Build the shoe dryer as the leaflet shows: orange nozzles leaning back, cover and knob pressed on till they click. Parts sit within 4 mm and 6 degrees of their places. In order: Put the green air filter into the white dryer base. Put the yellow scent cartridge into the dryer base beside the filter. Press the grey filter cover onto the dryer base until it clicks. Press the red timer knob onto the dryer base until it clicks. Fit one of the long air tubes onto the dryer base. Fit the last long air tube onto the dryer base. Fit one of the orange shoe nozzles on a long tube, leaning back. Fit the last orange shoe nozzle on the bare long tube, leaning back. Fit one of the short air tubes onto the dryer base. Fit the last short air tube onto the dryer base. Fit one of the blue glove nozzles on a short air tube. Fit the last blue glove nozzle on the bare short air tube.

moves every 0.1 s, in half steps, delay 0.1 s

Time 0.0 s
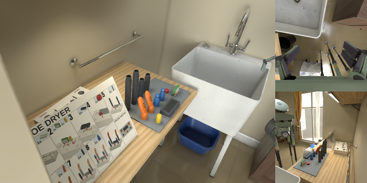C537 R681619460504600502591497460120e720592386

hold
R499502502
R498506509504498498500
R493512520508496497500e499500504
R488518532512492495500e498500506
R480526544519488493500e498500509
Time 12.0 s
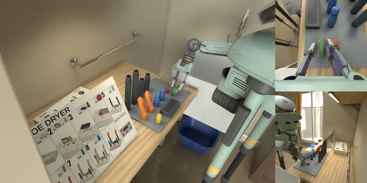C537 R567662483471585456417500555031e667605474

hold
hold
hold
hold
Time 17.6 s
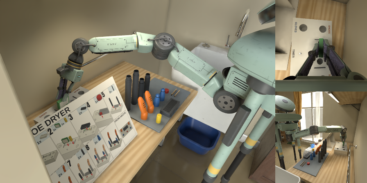C537 R423644423466586462413487547013e533589455

Re501468474
hold
hold
hold
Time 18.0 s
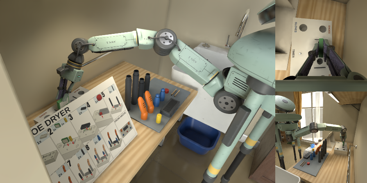C537 R423644423466586462413487547013e533585452

R503506500
R504512498
R503514500
R501512498e501512511
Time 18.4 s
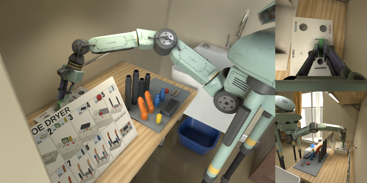C537 R423646422466586462413487547013e534585453

R502506494e499512513
R502502489498500499500
R499504492494500495500
R496506499491500489500
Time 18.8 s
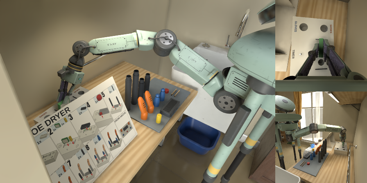C537 R423647422467586461413488547013e533587454

R493510505485500484500
R493512508485500484500
R496510505489500491500
hold
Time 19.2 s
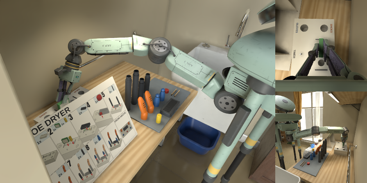C537 R422648423475585453412500547013e528596451

hold
R501514498
R500522500
R500532500
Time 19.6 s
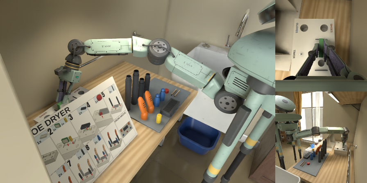C537 R422649423474584453412500548013e528596451

R500534500
R501536498
R501532498
R501524498
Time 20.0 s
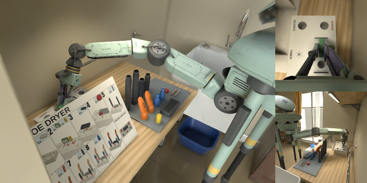C537 R422654423474584453412500548013e528598452

hold
hold
R500510500
R502504501
R502502501500500500500
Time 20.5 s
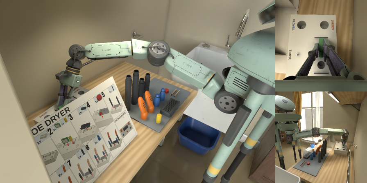C537 R422654423474584453412500548013e528598452

R502500501500500500516
hold
hold
hold
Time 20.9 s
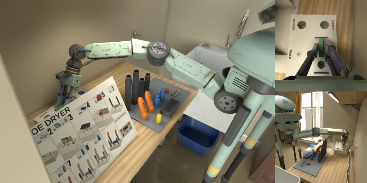C537 R422654423474584453412500548025e528598453

hold
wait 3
R502488501
R508472507500500500513
R519446514500498500500
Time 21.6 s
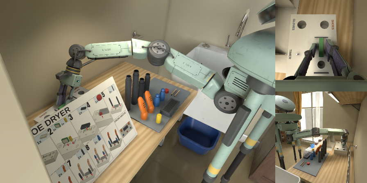C537 R422653424474584453412500548029e529596453

R537428521500496500500
R556420524500494500500e549456548
R576420526501492498500e563464565
R585428524501492498500e569476570
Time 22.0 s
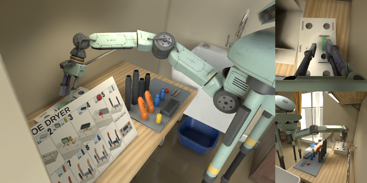C537 R431638428476585452411499545035e538588462

R594432523500492497500e573486571
R598438521500490497500e574498570
R601444521500490497500e571510567
R603450518500490497500e571522564
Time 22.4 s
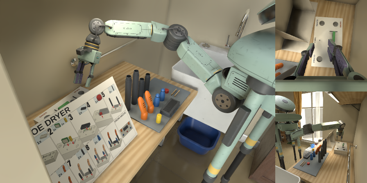C537 R451624432479585452408500540042e554586476

R606454518500492500500e568530562
R609460515500492500500e575520554
R612466515500492497500
R613474510500492497500
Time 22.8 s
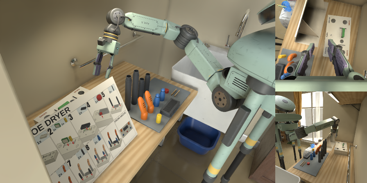C537 R473615436481585452406499535042e570589488

R613480508500492497500
R618490504500492497500
R618498502500492497500
R615512499500494497500
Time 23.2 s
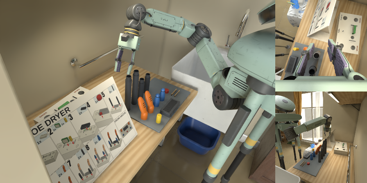C537 R496612437484586452405499531042e590589494

R614522493500494497500e596520517
R608538488498494499500e593528515
R602552483498494499500
R591568478
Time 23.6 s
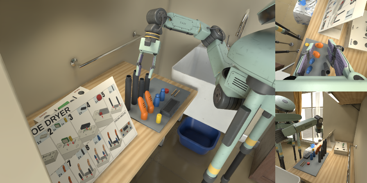C537 R519618435485586452404499528042e610595497

R578580475500496497500
R562594472500496497500
R546600471498496499500
R531600471e523542501
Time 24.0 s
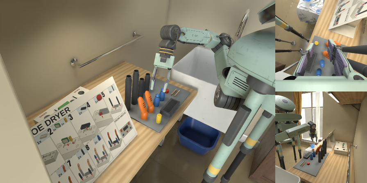C537 R534635430487587452403500525042e622606498

R515586473500498500500
R507566480
R502542489
R501520496
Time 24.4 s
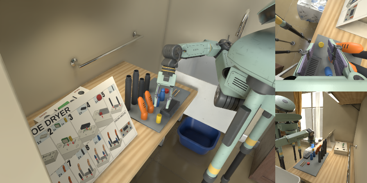C537 R537651425488586451403500524042e623611499

hold
hold
hold
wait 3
R498506499
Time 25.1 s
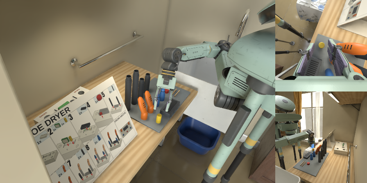C537 R537653425488586451403500524042e623611499

R497516497
R495530493501498498500
R495538490
R498534490
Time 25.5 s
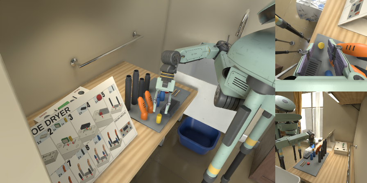C537 R536658423489587451403501523042e621612499

R500522494
R500512497
R500504500
hold
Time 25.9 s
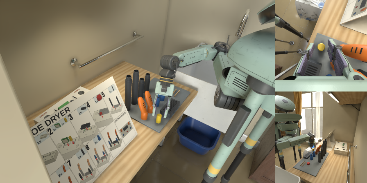C537 R536662423489587451403500523042e620614500

R500498500500500500460
R500500500500500500460
R500500500500500500460
R500500500500500500461
hold
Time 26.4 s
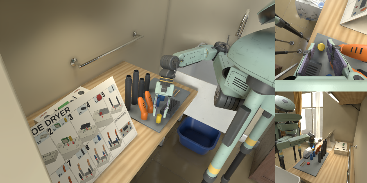C537 R536662423489587451403500523027e620614500

hold
hold
hold
hold
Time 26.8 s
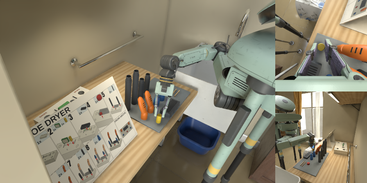C537 R536662423489587451403500523022e620613500

hold
hold
hold
R500488500
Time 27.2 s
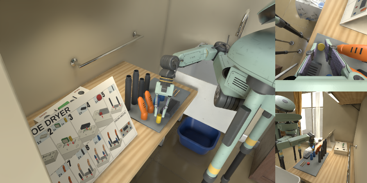C537 R536662423489587451403500523022e620613500

R499472502
R496444502500502500500
R490422502500504500500
R478406504500506500500
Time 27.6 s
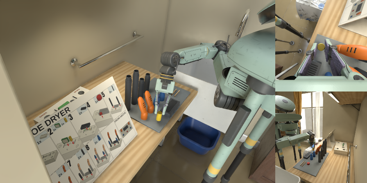C537 R536653423488587452403500524022e619609499

R464398505498506499500
R448402508498506499500
R433410510500506500500e446444493
R417424513499508502500
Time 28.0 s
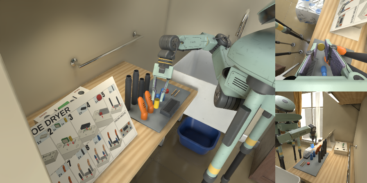C537 R528633424486587452404501529022e610598498

R406438514500508500500
R398456514500508500500
R391468516500510500500
R389482515500510503500
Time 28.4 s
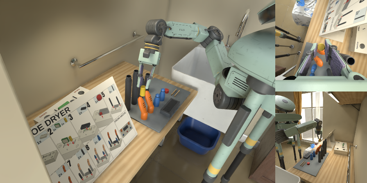C537 R508621427485587453406501533022e593591495

R386490515500510503500
R388498514502510501500
R385504514502510501500
R386510512500510503500
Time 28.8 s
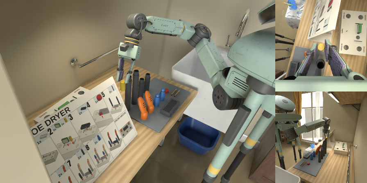C537 R485619430482587454408502539022e575589490

R388516514500510503500
R389524512502510501500
R390530511502510501500
R390534511502510501500
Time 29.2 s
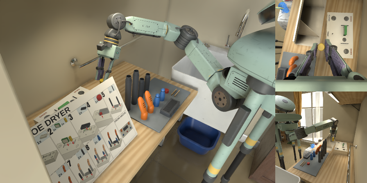C537 R462622433479587455411502545022e557592482

R390540511502510501500
R394548509502510501500
R400556509502510501500
R414566507502508501500
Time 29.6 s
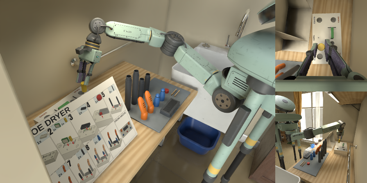C537 R440631435476587456414502551022e540598469

R434566506500508503500
R459558504
R482540503502504501500
R496522502
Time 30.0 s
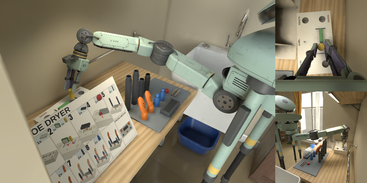C537 R428642436474587457416502554022e533604464

R499508502
hold
hold
hold
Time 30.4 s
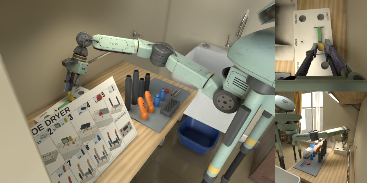C537 R428644436474587458416501555022e533605464

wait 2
R504498501502500501500
R508500499
R507504501
R503512500
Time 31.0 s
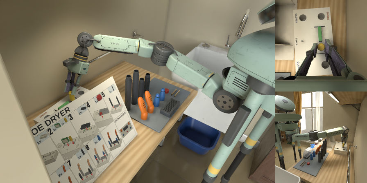C537 R429644436473587459416500555022e535604466

R500518500
R500520500
R500522500
R500526500
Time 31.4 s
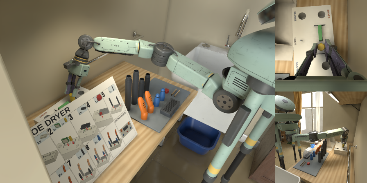C537 R429647436473587458416500555022e535606467

R500534500
R500540500
R500544500
R500542500
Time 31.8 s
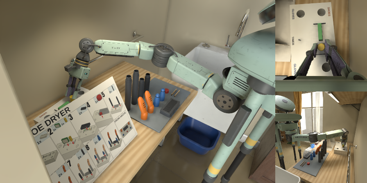C537 R429652436472586458416500555022e536608468

R502532501
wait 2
R500512500501500498500
R500504500
R500502500500500500500
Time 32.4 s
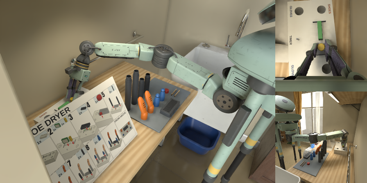C537 R429654436472586458416500555022e536609468

R500500500500500500517
Re503492500
hold
hold
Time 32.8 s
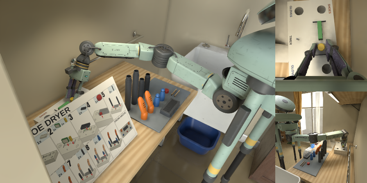C537 R429654436472586458416500555036e536608468

hold
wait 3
R502490504
R505474507500500500535
R512450510
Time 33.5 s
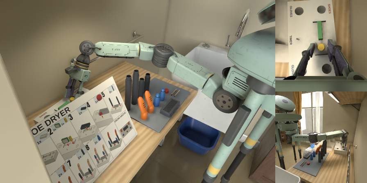C537 R429652436472586458416500555039e536607468

R519432514499500502500
R535418517495500503500
R551416518495500503500
R564418518495500503500
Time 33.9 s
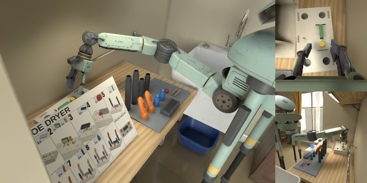C537 R435638439471585456417499555067e543600474

R573424516493500505500
R583434517492498503500
R589444516493498502500
R592452513493498502500
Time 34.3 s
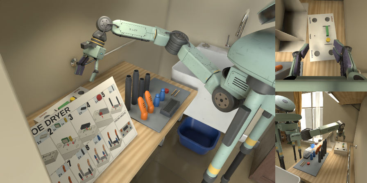C537 R451623443468582453416499555074e559594484

R597456513493500502500
R602464514493500502500e599488538
R603472513493498502500
R604478514493498502500
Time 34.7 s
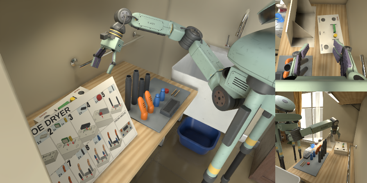C537 R471614445466579450417499555074e580592492

R603482515493498502500
R599488514493500502500
R586494511
R560498507497498500500
